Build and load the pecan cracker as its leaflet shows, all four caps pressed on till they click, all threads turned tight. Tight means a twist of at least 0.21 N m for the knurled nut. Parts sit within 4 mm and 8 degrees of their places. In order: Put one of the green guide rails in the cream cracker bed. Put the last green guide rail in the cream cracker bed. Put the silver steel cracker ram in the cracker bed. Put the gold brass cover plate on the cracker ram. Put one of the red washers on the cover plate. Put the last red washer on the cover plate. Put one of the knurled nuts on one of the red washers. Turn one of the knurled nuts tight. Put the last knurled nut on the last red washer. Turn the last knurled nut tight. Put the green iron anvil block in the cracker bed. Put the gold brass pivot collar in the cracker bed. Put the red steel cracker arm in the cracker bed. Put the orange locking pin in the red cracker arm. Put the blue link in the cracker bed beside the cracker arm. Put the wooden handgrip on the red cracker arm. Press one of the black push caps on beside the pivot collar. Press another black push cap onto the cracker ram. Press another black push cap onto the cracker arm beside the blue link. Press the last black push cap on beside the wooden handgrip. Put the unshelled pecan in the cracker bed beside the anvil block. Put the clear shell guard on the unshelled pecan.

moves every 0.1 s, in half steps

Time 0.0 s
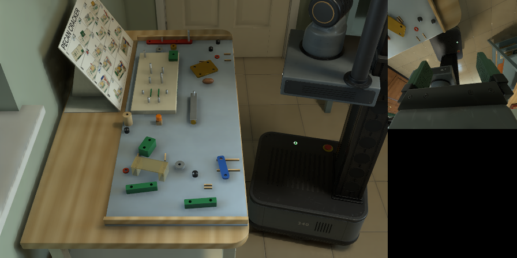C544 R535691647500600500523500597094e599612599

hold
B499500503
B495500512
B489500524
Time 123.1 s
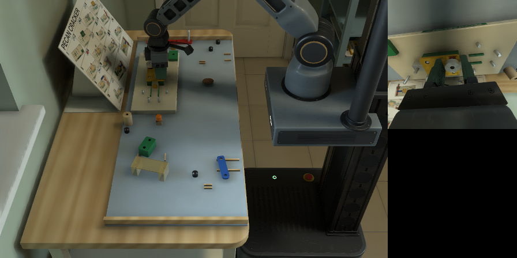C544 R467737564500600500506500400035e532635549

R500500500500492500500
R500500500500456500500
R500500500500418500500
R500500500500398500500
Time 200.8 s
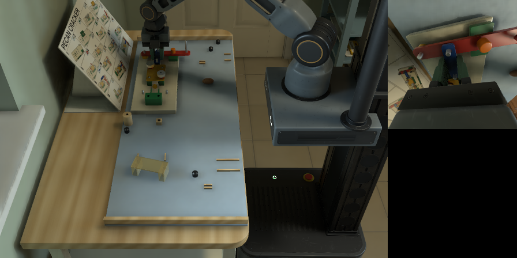C544 R462741595500600500600500498021e527647565

R500502500499500499509
R500502500500500500500
hold
hold
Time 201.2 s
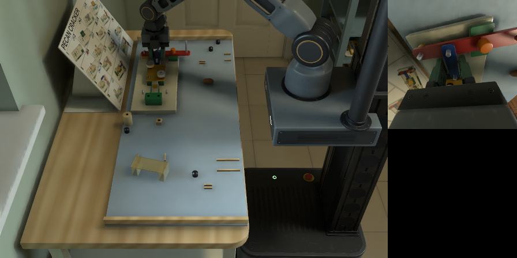C544 R462742595500600500600500498030e527647565

hold
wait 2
R500476500500500500512
R498454496
R495438476
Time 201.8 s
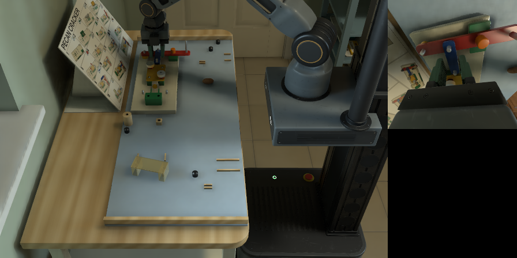C544 R462737595500600500600500498030e528645564

R488442451
R479462423
R475486400
R472504392
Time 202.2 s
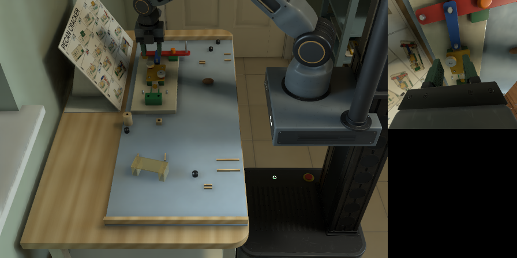C544 R458729580500600500600500498042e529640556

R472510389
R473512391
R473512391
R472512392
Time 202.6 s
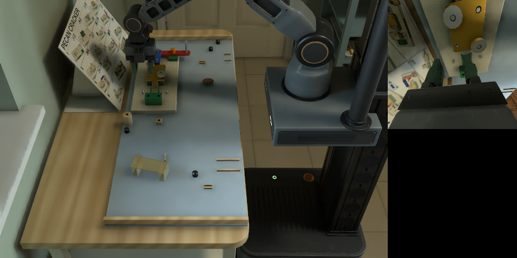C544 R452731557500600500600500498042e525641546

R473512391
R473512391
R474512393
R475514398
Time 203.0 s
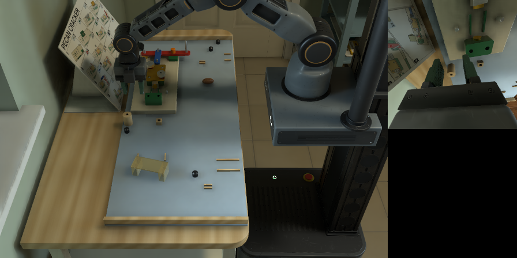C544 R446733534500600500600500498042e521646536

R478516406
R482520428
R488522454
R495516476
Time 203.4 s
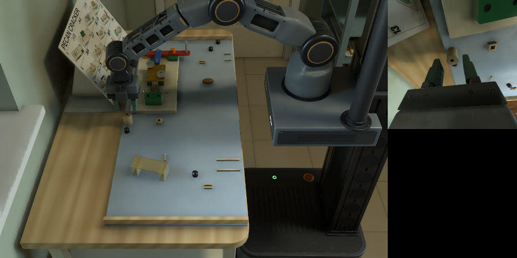C544 R442737518501600500600499498042e518652528

hold
hold
hold
hold
R500506503501500501500
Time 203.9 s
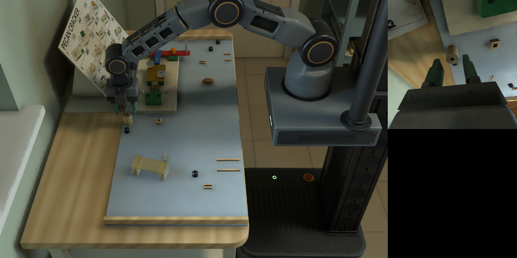C544 R442738517500600499600500498042e518653528

R500512503
R500518503
R500520500
R500520500
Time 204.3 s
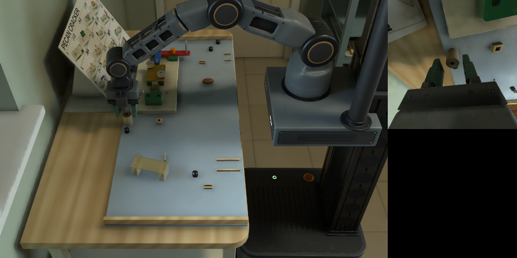C544 R442741518500600500600500498042e517654528

R500520500
R500520500
R500516500
R500508500
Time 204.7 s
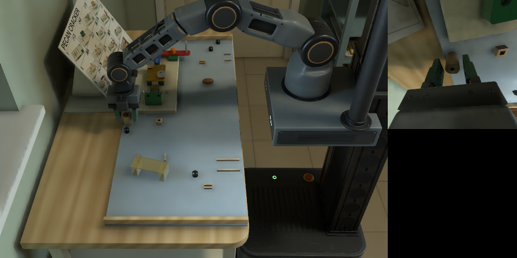C544 R442745518500600500600500498042e516656528

hold
R500500500500500500460
R500500500500500500460
R500500500500500500460
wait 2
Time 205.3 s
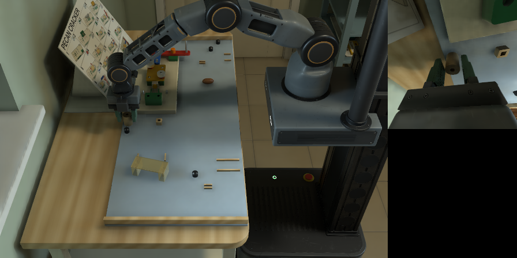C544 R442746518500600500600500498032e516656528

R500500500500500500468
hold
hold
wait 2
R500478500
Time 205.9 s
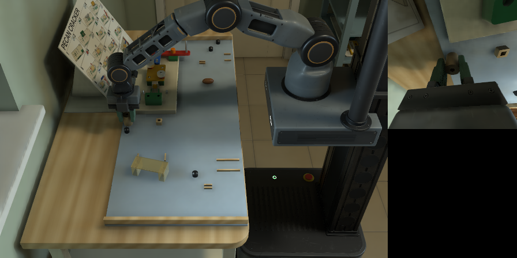C544 R442746518500600500600500498027e516656528

R501456501
R506432511
R512426525
R526434551
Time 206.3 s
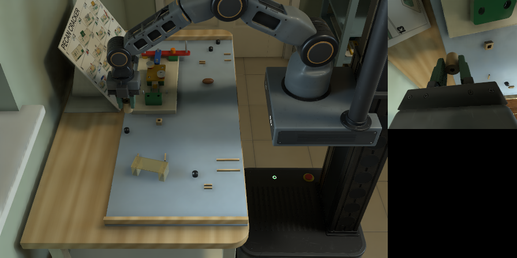C544 R444732521499600500600501498027e520649529

R541454576
R549470592
R552480597
R552486597
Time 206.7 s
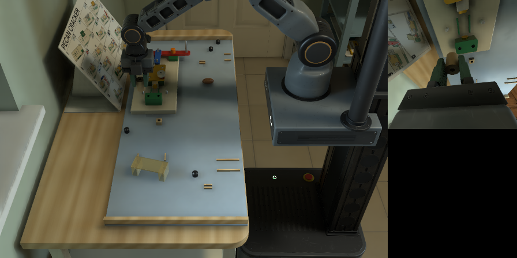C544 R454726540499600500600501498027e528637537

R552488597
R550488599500498500500
R550488599
R552488597
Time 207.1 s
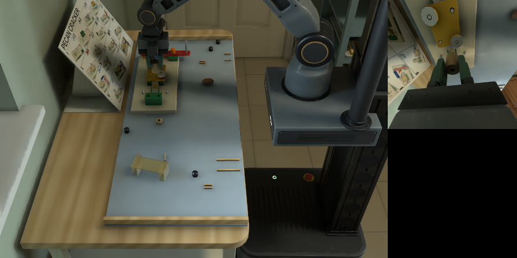C544 R465723561499600499600501499027e536631546

R550488596
R550488596
R552488597
R552488597501500499500
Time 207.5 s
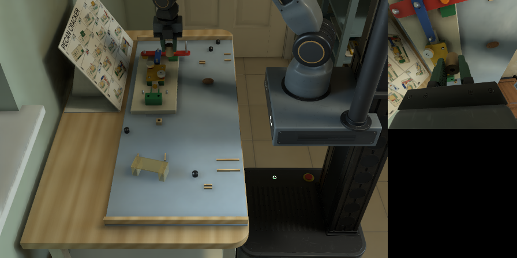C544 R476721581499600500600501499027e542627554

R550488596
R547492590
R544496582
R533504564
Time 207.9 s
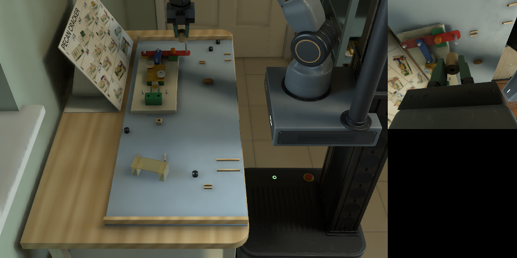C544 R486720599499600500600501499027e547626561

R523512543
R512510522
hold
R500500500
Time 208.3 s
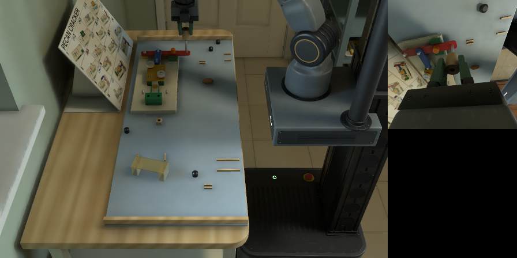C544 R488721603500600500600500499027e548627563

hold
hold
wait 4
R500504500
R500510500501500499500
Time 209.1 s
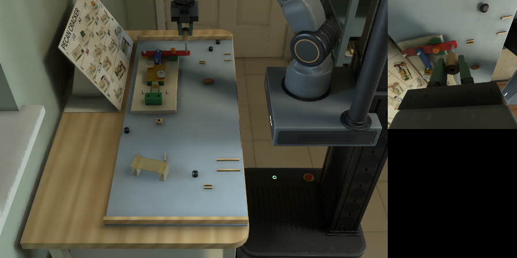C544 R488722603500600500600500499027e548627563

R500514500
R500514500
R501518499
R501524499
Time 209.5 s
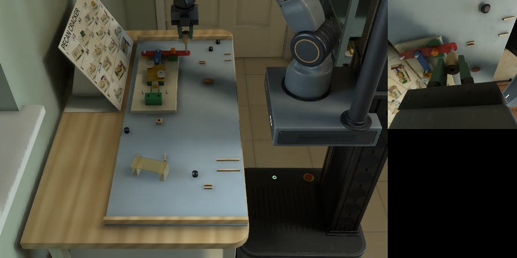C544 R488725603500600501600500499027e546628564

R500526500
R500526500
R500526500
R500526500
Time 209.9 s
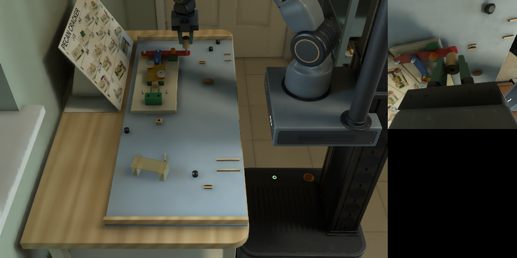C544 R488731603500600501600500499027e544630565

R500526500
R500524500
R500520500
R500512500
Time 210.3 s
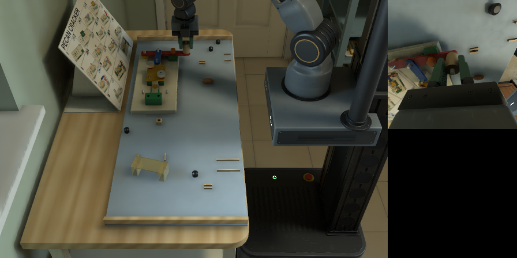C544 R488736603500600501600500499027e542632567

R500506500
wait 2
R500500500500500500510
R500500500500500500509
hold
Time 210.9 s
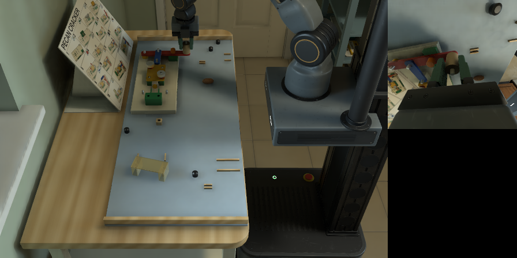C544 R488736603500600501600500499028e542632567

hold
hold
hold
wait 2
R500482500
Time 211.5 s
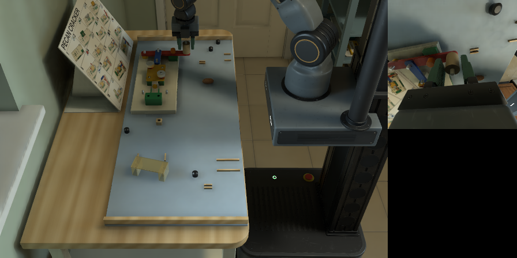C544 R488736603500600501600500499036e542632567

R500460500500500500495
R503436503
R509430508
R532456530
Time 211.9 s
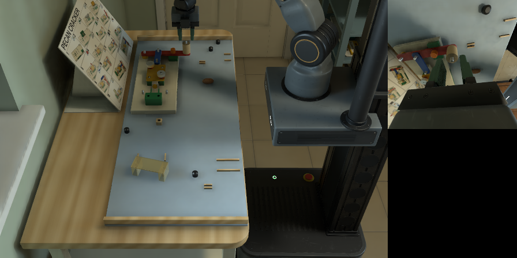C544 R489725604500600501600500499031e547628564

R557494553
R570528565
R570546563
R570554560
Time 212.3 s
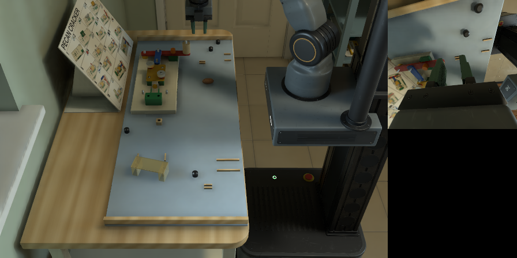C544 R502728616500600500600500499031e551627570

R567554560500500500500
R563554556
R553552549500500500500
R538544535
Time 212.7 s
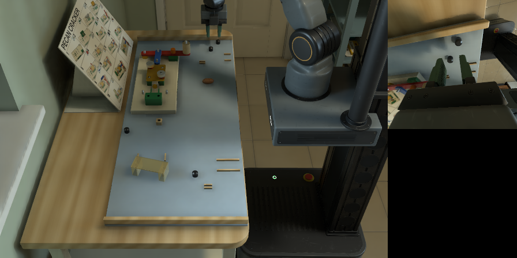C544 R515739627500600500600500499031e553632579

R525536523
R515522511
hold
R500500500
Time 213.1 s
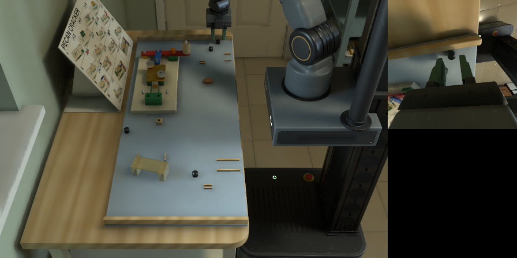C544 R519744631500600500600500499031e554634582

hold
hold
hold
R499508501
R499518501
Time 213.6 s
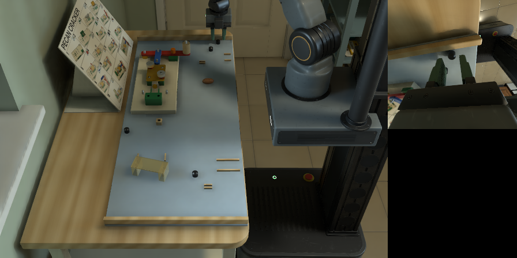C544 R519745631500600500600500499031e553635583

R499524501
R500524500
R500522500
R500516500
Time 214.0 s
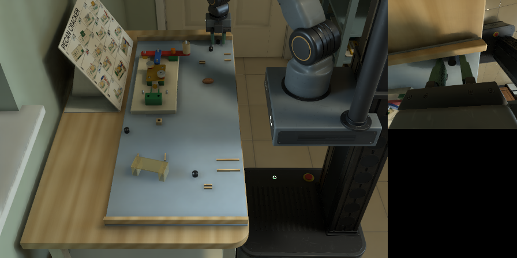C544 R519750631500600500600500499031e552638585

hold
R500502500
R500500500500500500469
hold
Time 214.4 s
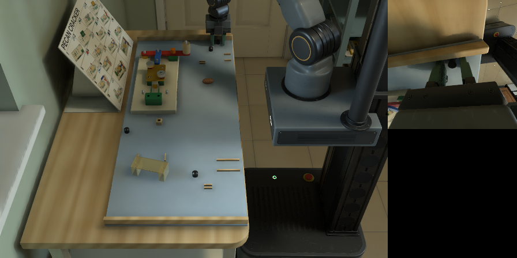C544 R518751631500600500600500499031e551638585

hold
hold
hold
hold
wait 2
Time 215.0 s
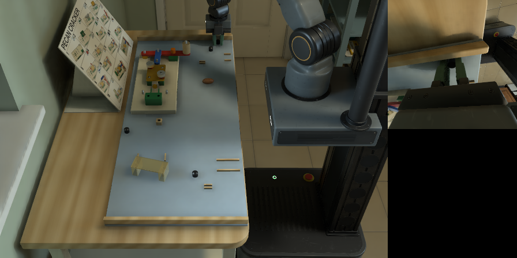C544 R518751631500600500600500499016e551638585

R500480500
R496458499
R477442490500494500500
R453442480500490500500
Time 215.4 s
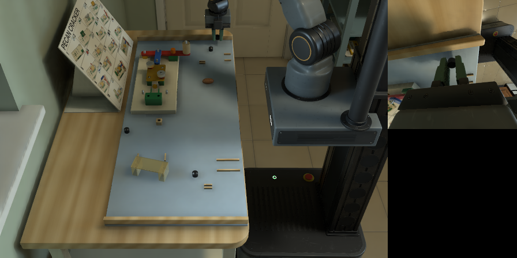C544 R517744630500600500600500500016e553634582

R427454470500484500500
R411468464500480500500
R404482460500480500500
R404486460499480501500
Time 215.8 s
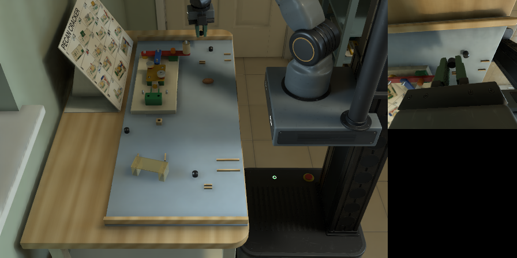C544 R499736623500600501599499513016e547634576

R404488460499478501500
R402488458500478500500
R401490457500478500500
R402490458499478501500
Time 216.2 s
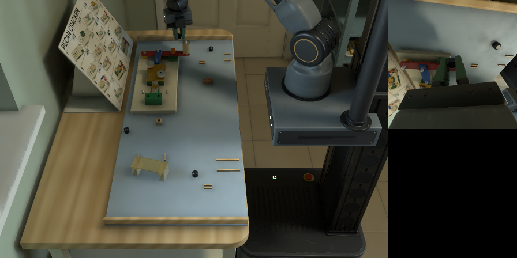C544 R479733614501600500596499529016e537640572

R404490460499478501500
R405490458500480500500
R409496459500480500500
R418506465499482501500
